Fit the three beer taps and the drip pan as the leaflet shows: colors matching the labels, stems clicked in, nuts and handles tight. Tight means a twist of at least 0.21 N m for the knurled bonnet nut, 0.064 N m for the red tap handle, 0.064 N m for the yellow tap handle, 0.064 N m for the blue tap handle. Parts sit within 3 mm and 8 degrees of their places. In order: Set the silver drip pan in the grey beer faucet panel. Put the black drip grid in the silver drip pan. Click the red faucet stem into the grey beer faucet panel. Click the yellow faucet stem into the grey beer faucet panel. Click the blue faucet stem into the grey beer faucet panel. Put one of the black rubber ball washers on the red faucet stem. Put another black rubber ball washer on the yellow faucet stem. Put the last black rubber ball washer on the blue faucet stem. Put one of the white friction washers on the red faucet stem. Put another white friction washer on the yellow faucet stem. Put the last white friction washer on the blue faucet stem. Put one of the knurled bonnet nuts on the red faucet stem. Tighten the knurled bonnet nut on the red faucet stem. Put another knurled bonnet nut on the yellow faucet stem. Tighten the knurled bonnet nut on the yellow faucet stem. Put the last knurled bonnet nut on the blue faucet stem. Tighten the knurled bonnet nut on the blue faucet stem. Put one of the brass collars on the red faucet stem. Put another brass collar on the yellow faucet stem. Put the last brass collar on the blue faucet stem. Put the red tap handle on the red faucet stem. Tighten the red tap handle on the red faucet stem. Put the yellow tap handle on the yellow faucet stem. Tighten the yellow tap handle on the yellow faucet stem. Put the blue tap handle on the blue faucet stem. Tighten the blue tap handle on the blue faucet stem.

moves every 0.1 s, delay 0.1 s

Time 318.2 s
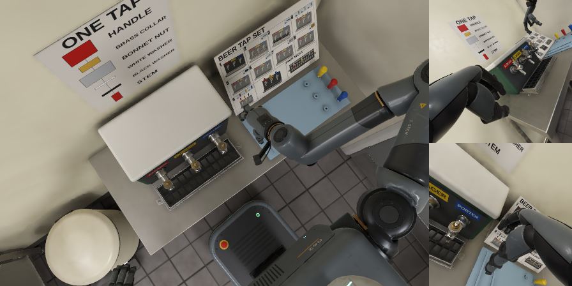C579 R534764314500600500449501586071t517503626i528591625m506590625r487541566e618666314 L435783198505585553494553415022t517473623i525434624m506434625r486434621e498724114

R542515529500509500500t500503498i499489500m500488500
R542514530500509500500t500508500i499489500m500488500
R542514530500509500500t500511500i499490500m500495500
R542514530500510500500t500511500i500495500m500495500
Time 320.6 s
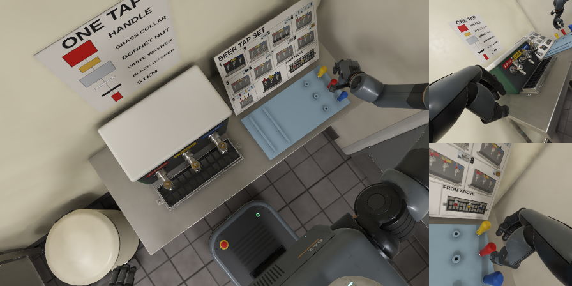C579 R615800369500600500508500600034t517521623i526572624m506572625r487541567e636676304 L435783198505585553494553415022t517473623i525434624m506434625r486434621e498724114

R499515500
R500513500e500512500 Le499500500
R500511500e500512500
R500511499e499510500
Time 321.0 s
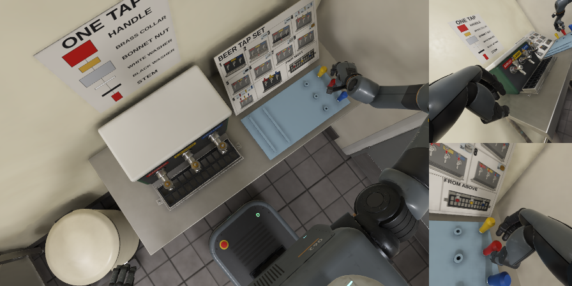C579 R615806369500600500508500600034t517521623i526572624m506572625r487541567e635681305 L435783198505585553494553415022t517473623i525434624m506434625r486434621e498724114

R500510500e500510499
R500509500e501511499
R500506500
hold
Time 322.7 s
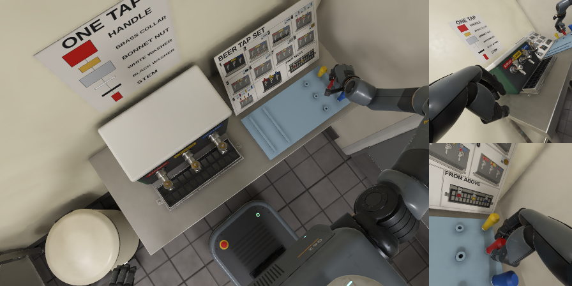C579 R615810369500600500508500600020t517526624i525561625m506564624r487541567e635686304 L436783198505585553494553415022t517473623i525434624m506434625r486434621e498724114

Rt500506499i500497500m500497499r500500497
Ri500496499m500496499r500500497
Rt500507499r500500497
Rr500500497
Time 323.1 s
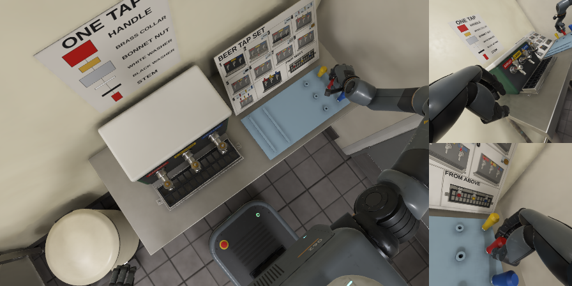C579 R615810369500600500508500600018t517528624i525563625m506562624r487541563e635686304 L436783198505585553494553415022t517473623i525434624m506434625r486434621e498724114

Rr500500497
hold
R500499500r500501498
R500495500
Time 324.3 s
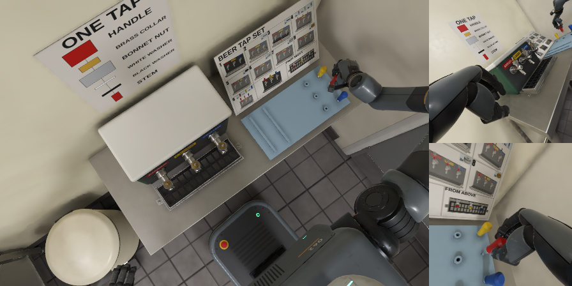C579 R613797368500600500507500600017t517528624i525562624m506562625r487542558e638676301 L436783198504585553494553415022t517473623i525434624m506434625r486434621e498724114

R458476472500494500500t501509498i500496499
R457478471499494500500t501510497m500495498
R458479472499494500500i500495499
R457479472500494500500
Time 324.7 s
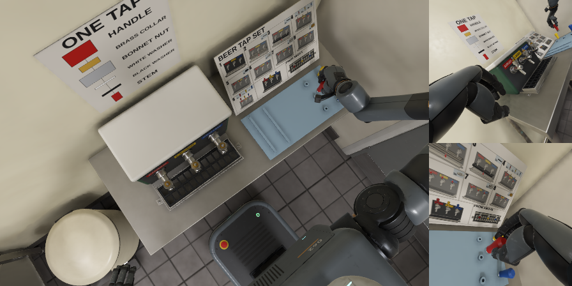C579 R595786356500600500499500600017t517529624i525562624m506562624r486542557e640668298 L435783198505585553494553415022t517473623i525434624m506434625r486434621e498724114

R458479472500494500500
R457479471500494500500t501506499i500497499m500496499
R457480470500494500500
R457481471500494500500
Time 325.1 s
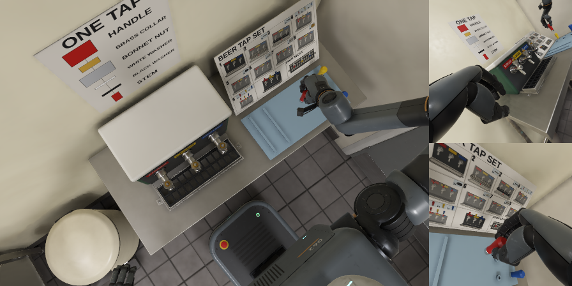C579 R576777344500600500490500600017t517529623i525562625m506562625r486542557e640666298 L436783198504585553494553415022t517473623i525434624m506434625r486434621e498724114

R457481471499494500500t501508498m500496498e491505510
R456482470499494500500t501509498i500496499e486507514
R456484470500494500500t501507498i500497499
R456485470500494500500
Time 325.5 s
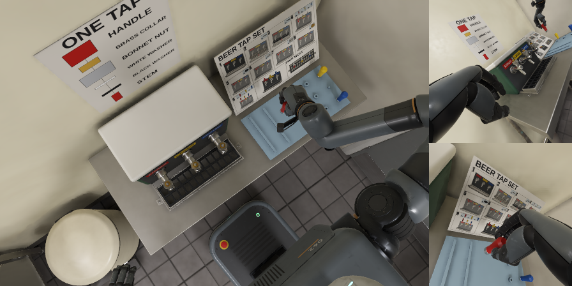C579 R557769331500600500481500598017t517528623i525562624m506562624r486542557e636668302 L436783198504585553494553415022t517473623i525434624m506434625r486434621e498724114

R457486470500494500500t501508498
R460489472500495500500t501509498i500496499
R464490475500495500500t501510498i500495499m500495498e482535511
R466491476500495500500e483542508
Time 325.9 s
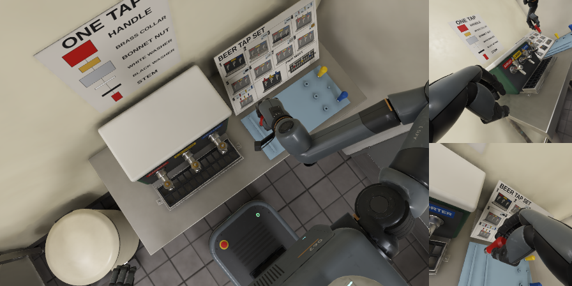C579 R539763319500600500473500596017t517528623i525562624m506562624r486542557e626676310 L435783198504585553494553415022t517473623i525434624m506434625r486434621e498724114

R463492473500495501500t500507499i500497500m500497499
R457491469500494501500i500497499
R454491468500493500500m500496499
R454492467500493500500t501509498i500496499e448521509
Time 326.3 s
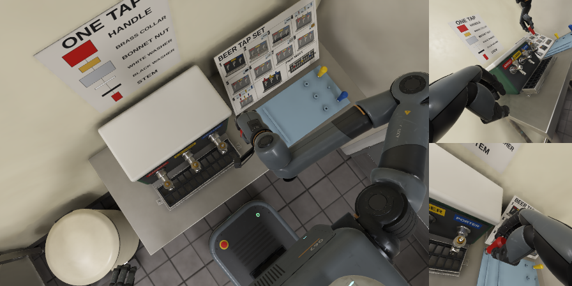C579 R522759307500600500465500594017t517528624i525563625m506562624r486542557e614692315 L436783198504585553494553415022t517473623i525434624m506434625r486434621e498724114

R455493467500494500500t501510497m500495498
R456495467500494500500i500495498
R456495468500493501500
R455494468500493501500e448509493
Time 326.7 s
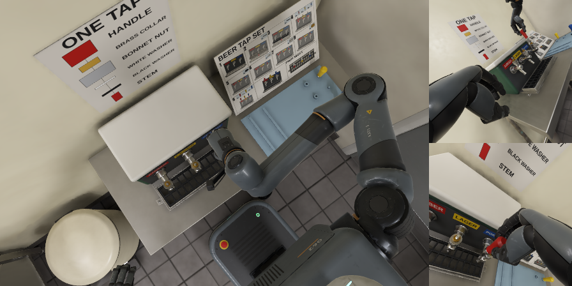C579 R502756293500600500456500590017t517529623i525563625m506562625r486542557e591702318 L435783198504585553494553415022t517473623i525434624m506434625r486434621e498724114

R455494467500494500500i500495499e447505490
R456495467500494500500e449504486
R457495468499494501500e454502483
R460497473499494501500
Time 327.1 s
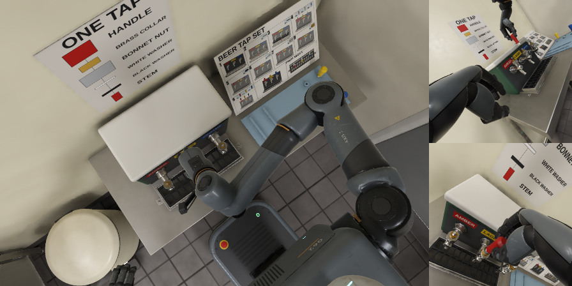C579 R482754279501600500447500585017t517529623i525562624m506562624r486542557e567705313 L435783198504585553494553415022t517473623i525434624m506434625r486434621e498724114

R468503481500496501500
R475508489500498501500
R481511495
R488511499
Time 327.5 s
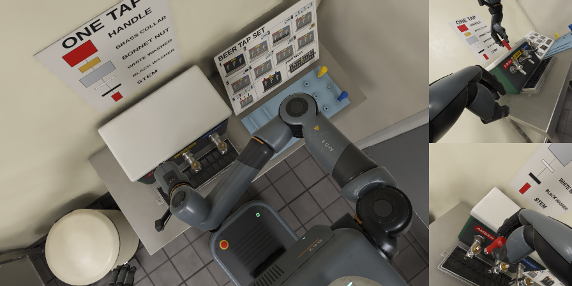C579 R467755270500600500442500582017t517529623i525562624m506562624r486542557e553706306 L435783198504585553494553415022t517473623i525434624m506434625r486434621e498724114

R495506500
Rt500508498i500496499r500501500
Rt500506498i500497499m500496498
hold
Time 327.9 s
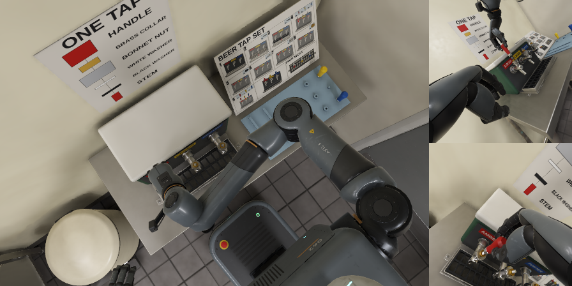C579 R463758270500600500442500582017t517529623i525562624m506562624r486543557e551707304 L435783198505585553494553415022t517473623i525434624m506434625r486434621e498724114

Rt500507499
Rm500497499
R500500501
hold
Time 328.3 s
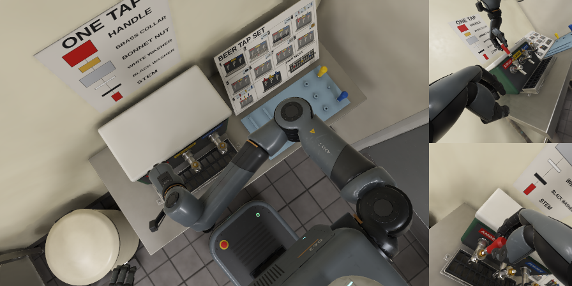C579 R463758270500600500442500582017t517528624i525562624m506562624r486543557e551707305 L435783198505585553494553415022t517473623i525434624m506434625r486434621e498724114

hold
R501502499
R500504499
R500506498
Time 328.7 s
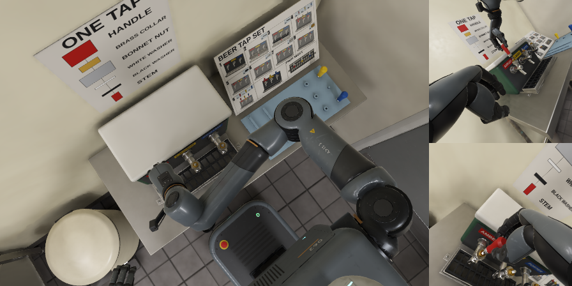C579 R464758270500600500442500582017t517528624i525562624m506562624r486543557e551707305 L435783198505585553494553415022t517473623i525434624m506434625r486434621e498724114

R500506499
R500505499
R500504500
R500503500
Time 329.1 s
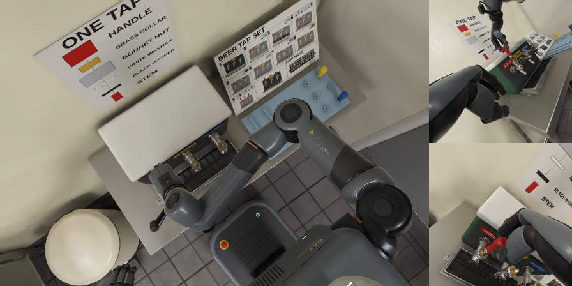C579 R463761269500600500442500582017t517528624i525562624m506562624r486543557e551708304 L435783198505585553494553415022t517473623i525434624m506434625r486434621e498724114

hold
hold
hold
R500501500t502509498m500496498
R500502499i500496499e497497500
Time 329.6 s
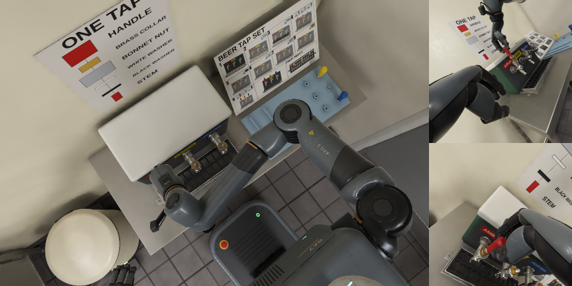C579 R463762269500600500442500582017t517528624i525562624m506562624r486543557e551709304 L435783198505585553494553415022t517473623i525434624m506434625r486434621e498724114

R500503499500505499500
R500502500500513499500
R500502500500528500500
R500502500500542500500t501510497m500495498e475510472
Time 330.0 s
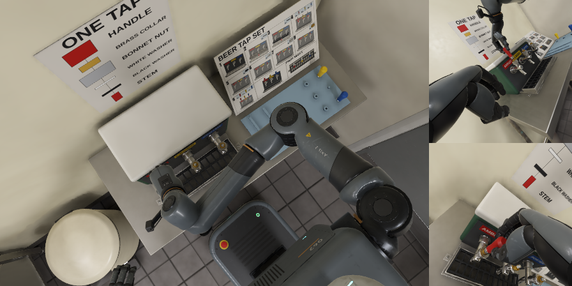C579 R463763269500600500455500589017t517529624i525562624m506562624r486543557e549709302 L436783198504585553494553415022t517473623i525434624m506434625r486434621e498724114

R500502500500548500500t501512497i500495499e468492474
R500502500500547499500t501509498i500496499e467479478
R500501501500540499500t500503500i500498500m500498500e472476482
R500500501501531500500t500499500i500501500m500501500e479477487
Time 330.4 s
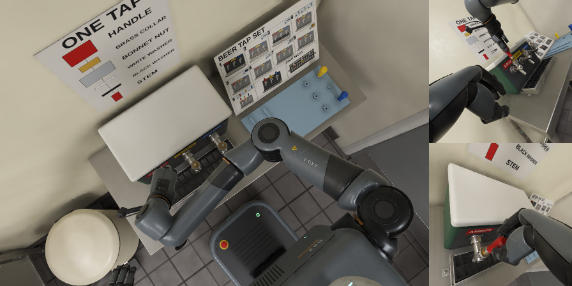C579 R463763269500600499521501598017t517529623i525562624m506562624r486543557e537707292 L435783198504585553494553415022t517473623i525434624m506434625r486434621e498724114

R501500500500517500500t500498500e487483493
R500499500500506500500t501498500i500502500m500502500
Rt501498500i500503500m500502500e498495500
Rt500497500i500504500m500504500
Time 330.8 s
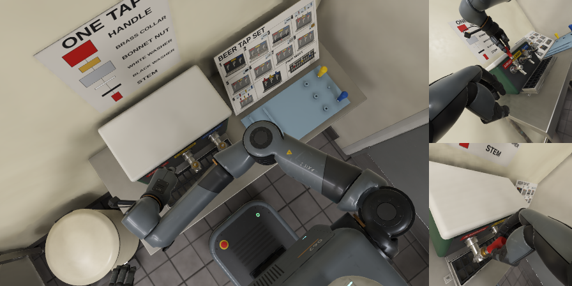C579 R463762270500600500542500591021t517527624i525564625m506564624r486543557e531700288 L435783198505585553494553415022t517473623i525434624m506434625r486434621e498724114

hold
Ri500502500m500503500r500499503
R500500500500498500500t500501500m500501500r500499505
R501500500500488500500r500499505e501486509
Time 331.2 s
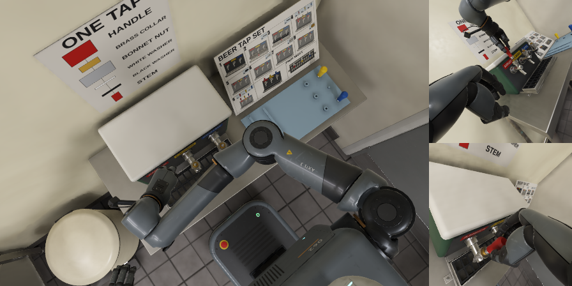C579 R463762269500600500541500591027t517524624i525568625m506568624r487543558e531700288 L435783198505585553494553415022t517473623i525434624m506434625r486434621e498724114

R501500500500476500500r500499505e501469516
R501499501500462500500r500499504e506463522
R501499501500451499500r500499504
R501500500500445499500r500499503e522474529
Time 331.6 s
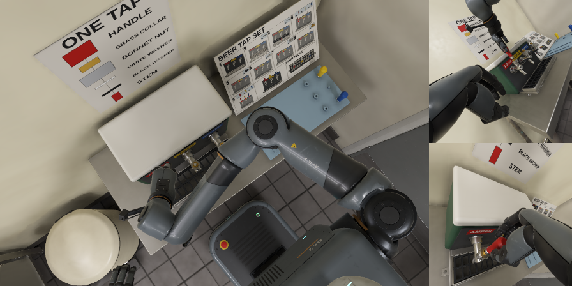C579 R463762270500600501498499600026t517525624i525568625m506568624r487541564e532689295 L435783198505585553494553416022t517473623i525434624m506434625r486434621e498724114

R501500500499444500500
R500499500499445500500e531477528
R500499500499445500500
R500500499499444500500e531480521
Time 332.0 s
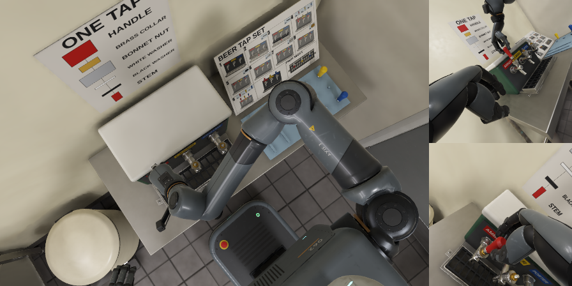C579 R463762270501600500425500566026t517525624i525568625m506568624r487540567e544678307 L436783198505585553494553415022t517473623i525434624m506434625r486434621e498724114

R500500500499444500500
R500500500499444500500e514476506
R499500499499445501500e497463493
R499500499499447501500
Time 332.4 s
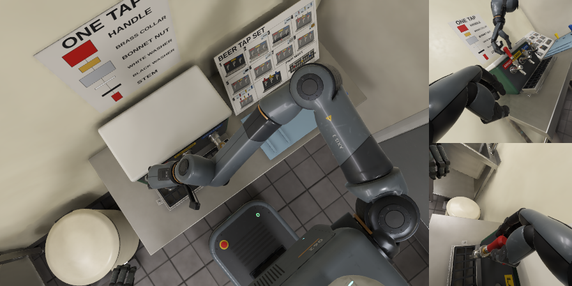C579 R464763269501600501401501488026t517525624i525568625m506568624r487540567e553669313 L436783198504585553494553415022t517473623i525434624m506434625r486434621e498724114

R498499500499450500500
R496497501499450500500e455466449
R497497501500448500500t500501500i500499500e463495461
R500499500500445500500t500505500i500495500m500496500e474522481
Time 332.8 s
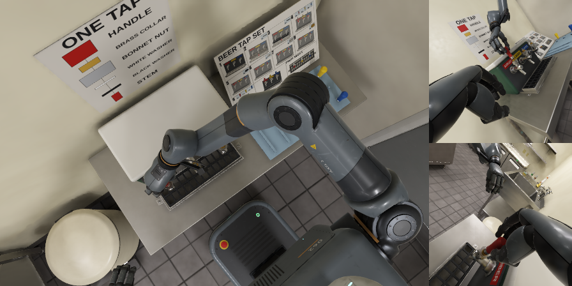C579 R463762269499600500438500422026t517525624i525568625m506568624r487540567e539651297 L435783198504585553494553415022t517473623i525434624m506434625r486434621e498724114

R500500501500444499500t499501500e481540493
R501501502500453498500i500495500m500496501e485542496
R500501501500466498500t499502499i500499500m500498500
R499501499500487499500t500507498i500498499r500500499
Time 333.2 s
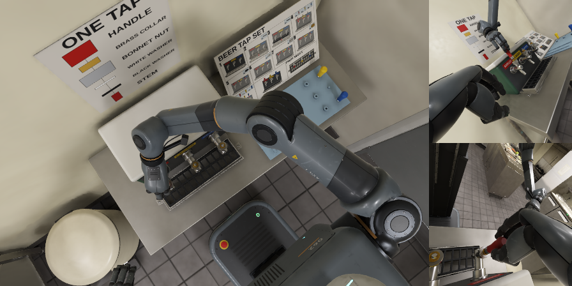C579 R464762270500600500507500400021t517526624i525564625m506564625r487540567e530663292 L436783199504585553494553415022t517473623i525434624m506434625r486434621e498724114

R499501498501511500500t501511497i500495498m500497498r500500497
R500500499500533501500t501514497i500494498m500496498
R500499500499548501500r500500497
R499499500499554501500r500500497e528477523
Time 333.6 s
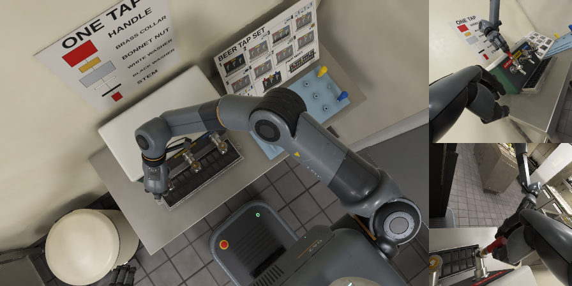C579 R464763270500600500482500402017t516530623i525563624m506562624r487540564e532663295 L435783198505585553494553416022t517473623i525434624m506434625r486434621e498724114

R499499499500556500500t502511497r500500497
R498499498500556500500i499493498m500496498r500500497
R498499499500556501500r500500497
R499499500500555501500
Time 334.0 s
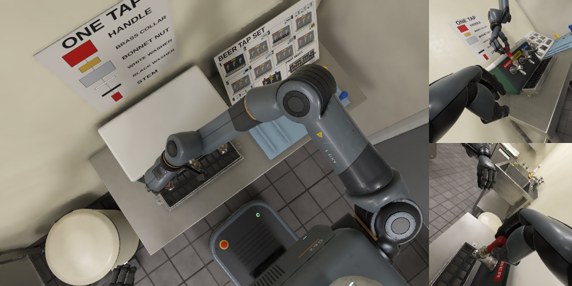C579 R464763269501600500415501448017t516529623i525563624m506562623r487540560e544655304 L436783198505585553494553416022t517473623i525434624m506434625r486434621e498724114

R499499500500555501500t502512497i500495499m500497499r500501498e507519510
R499499500500556501500
R498499500501556501500e483512491
R498499500501555500500i499493498r500501499
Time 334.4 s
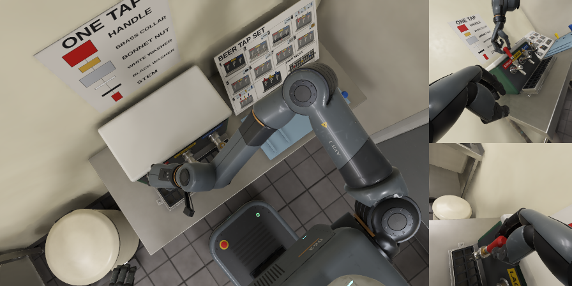C579 R464763269500600499404501529016t517530623i525564625m506563624r487541558e548662308 L436783198504585553494553415022t517473623i525434624m506434625r486434621e498724114

R498499500501555500500e470513478
R499499501501556500500 L500500501
R499499502501556500500e470520472
R499499501501556500500
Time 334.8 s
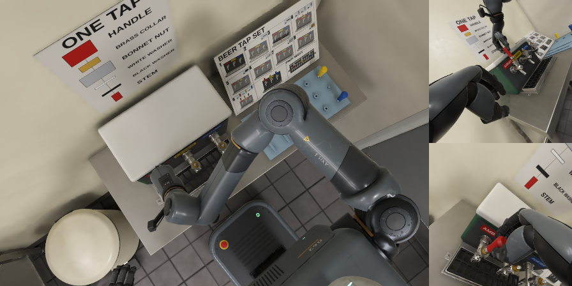C579 R464763269500600499457501590016t517530623i525563625m506563624r487542557e537668300 L435783198505585553494553415022t517473623i525434624m506434625r486434621e498724114

R500499501501555500500t501511497i500495498r500501499e477523473
R500499501500547500500t500505499i500498500m500499500
R501499501500535500500t500499500i500501500m500501500r500499500
R501499501500513500500i500501500m500501500r500499501 L501499501
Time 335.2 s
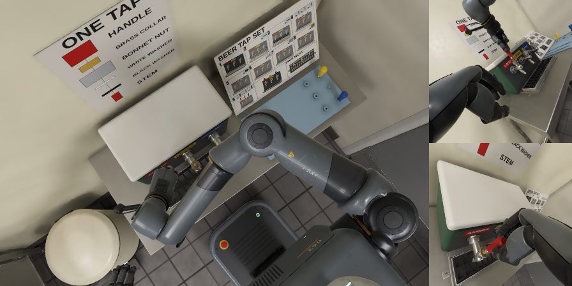C579 R463763270500600499530501595018t516529623i525563625m506563624r486543556e527678290 L435783198505585553494553415022t517473623i525434624m506434625r486434621e498724114

R501500500501488500500t501499500i500502500m500502500
R500499500501467500500t501499500i500502500m500503500e508483513
R500499500500453500500t500498500i500503500
R500500500500446500500i500502500e520475524 L500500499
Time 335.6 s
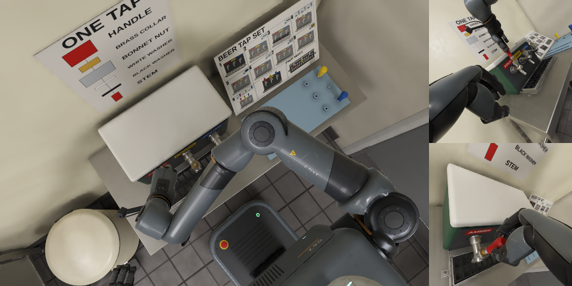C579 R463762270500600500505500600022t517526624i525565625m506565624r487542557e528677291 L435783198505585553494553415022t517473623i525434624m506434625r486434621e498724114

R500501500500444500500 L500500500
R500500499500443500500e528480527
R501500499499443500500
R501500499499444499500e531484523
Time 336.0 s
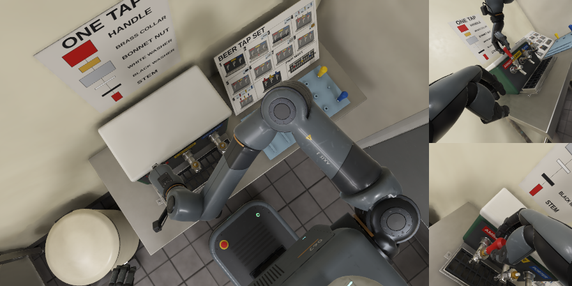C579 R463762270500600501429500571025t517525624i525567625m506566624r487542557e538667301 L435783198505585553494553416022t517473623i525434624m506434625r486434621e498724114

R502501500500444500500e527486517
R501500499499443500500t500501500i500501500r500499502
R501500499499443500500
R500500500499444500500m500501501r500499505
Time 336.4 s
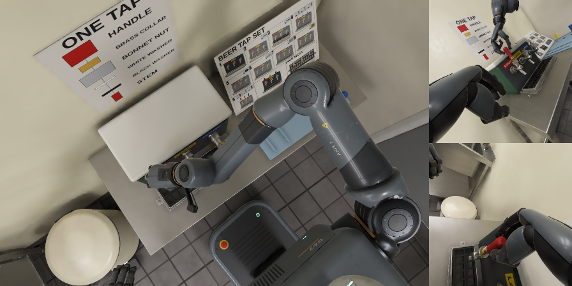C579 R463763269501600501400501495025t517525624i525567625m506566624r487541558e548661308 L436783198504585553494553415022t517473623i525434624m506434625r486434621e498724114

R500500500499444500500r500499506
R500499500499444500500r500499506e474494478
R500499500500444499500t500502500i500499500m500499500r500500504
R501500500500443499500t500501500i500495500m500495500e473522482
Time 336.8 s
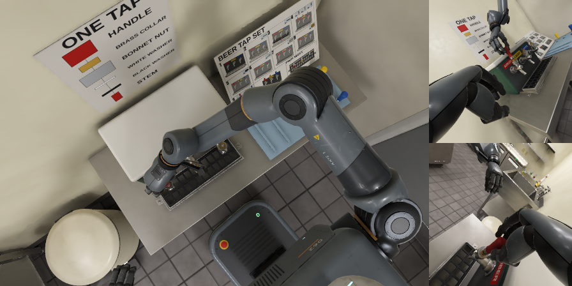C579 R463763269499600500437500422025t517526624i525568625m506567625r487540565e543655302 L435783198504585553494553415022t517473623i525434624m506434625r486434621e498724114

R501500500500444499500m500495500r500500501
R502501501500453499500i500495500m500495500
R501500500500464499500t500506499i500499499m500499499
R501500500500486499500t500511498i500497499m500498499r500500498
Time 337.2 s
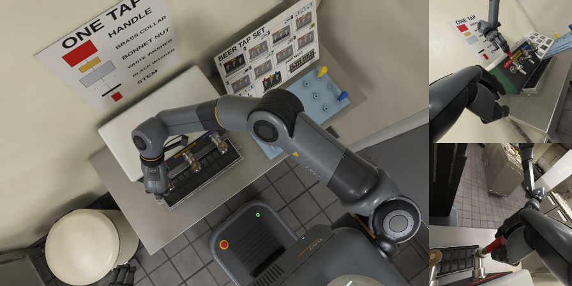C579 R463763269499600500507500400020t517526624i525564625m506562625r487540566e531665294 L435783198504585553494553415022t517473623i525434624m506434625r486434621e498724114

R501500500500511499500t501515496i500494498m500496497r500500497
R502499500500533500500 L502499501
R501499500500547500500i499493498m500495498r500500497
R500499499499554500500r500500497 L501499500
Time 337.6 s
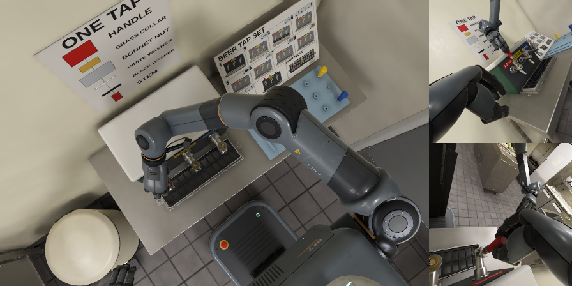C579 R463763270500600501482501402016t516530623i525564624m506561623r487540564e533664296 L435783199505585553494553415022t517473623i525434624m506434625r486434621e498724114

R500499498499556501500
R500499498500556501500r500500497
R500499499500556501500
R499499499500556501500
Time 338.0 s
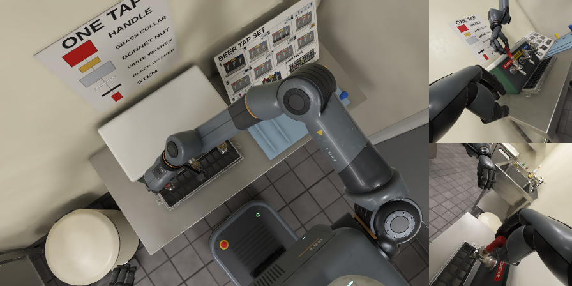C579 R464763270501600500415500448016t516529623i525563624m506561624r487540560e545657305 L436783199505585553494553415022t517473623i525434624m506434625r486434621e498724114

R499498499500556500500t503513497r500501498
R499498499500555500500e491505495
R499499499501555501500
R499499499501556501500r500501499e474508481
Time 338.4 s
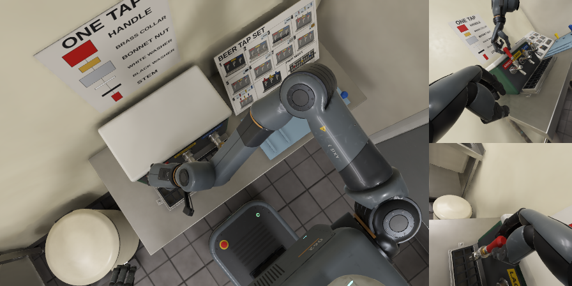C579 R464763270501600499404501528016t517529623i525563624m506561624r487541558e546659306 L436783199505585553494553415022t517473623i525434624m506434625r486434621e498724114

R499498499501556500500
R499499500501556500500e470515474
R499499500501556500500
R499499500501556500500e475523474
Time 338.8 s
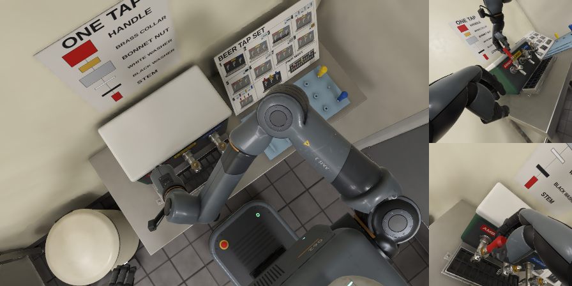C579 R464763270500600499456501590016t517529624i525563624m506561624r487542557e535664298 L436783198504585553494553415022t517473623i525434624m506434625r486434621e498724114

R499499500501556500500t502512497m500497499r500501499
R499499500501547500500t501505499i500497500m500498500e484520478
R500499501500536500500t500499500i500501500m500500499r500499500
R500499501500522500500m500501500r500499501
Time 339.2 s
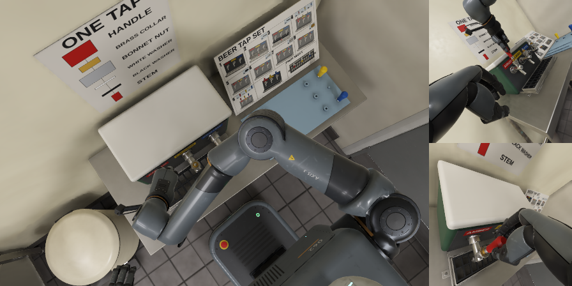C579 R464763269500600500529500596017t516529624i525564625m506561624r486543556e526674288 L435783198504585553494553415022t517473623i525434624m506434625r486434621e498724114

Rt500499500i500502500m500502500
Rt501498500i500502500m500502500
Rt501497500i500503500m500503500
hold
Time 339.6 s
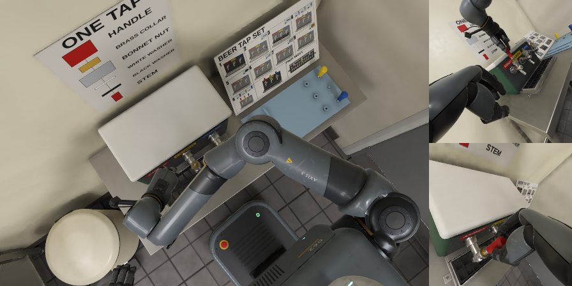C579 R464763270500600500541500591022t516526624i525566625m506563624r487542557e525676286 L436783198504585553494553415022t517473623i525434624m506434625r486434621e498724114

R500500499t500499500m500503500r500500501
Rt500501500r500499505
R499500499m500502500r500498506
Rr500499506
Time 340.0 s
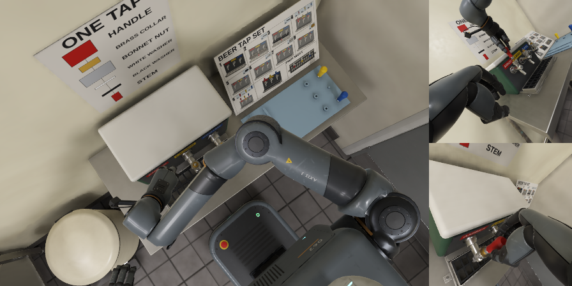C579 R464763269500600500541500591026t517525624i525567625m506566624r487541560e525676286 L435783198505585553494553415022t517473623i525434624m506434625r486434621e498724114

Rr500500505
Rr500500503
Rm500501501 L500500500
R501500500500497500500r500500501
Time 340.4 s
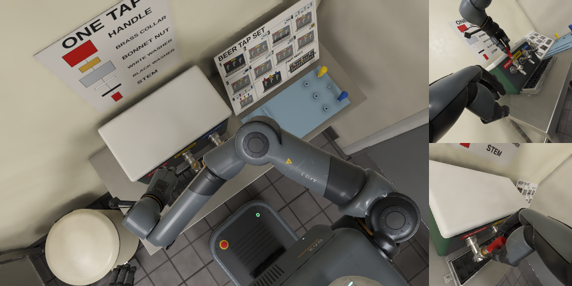C579 R463763269500600500541500591025t517525624i525567625m506567624r487540566e524677285 L435783198505585553494553415022t517473623i525434624m506434625r486434621e498724114

R501499500500487500500
R500499501500473500500e506486510
R500500500500459500500
R500500500500449500500e517475521
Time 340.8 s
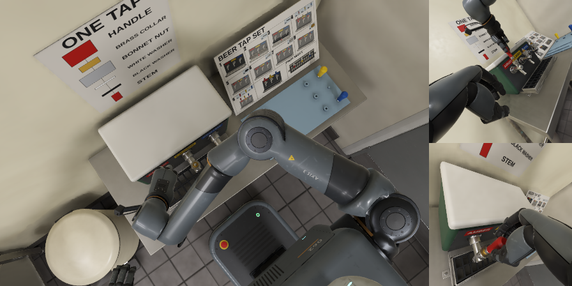C579 R463763270500600500513500599026t517525624i525568625m506568625r487540567e526673288 L435783198505585553494553416022t517473623i525434624m506434625r486434621e498724114

R501499500500445500500
R501499500500445500500
R500500500500445500500e527482525
R500501500499444500500
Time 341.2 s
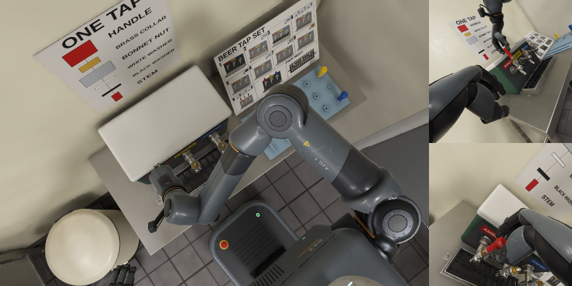C579 R463763269500600501437500578026t517525624i525568625m506568625r487540567e535664298 L436783198505585553494553415022t517473623i525434624m506434625r486434621e498724114

R501500500499444500500e529489522
R501500500499445500500
R500500500499445500500
R500500501499444500500
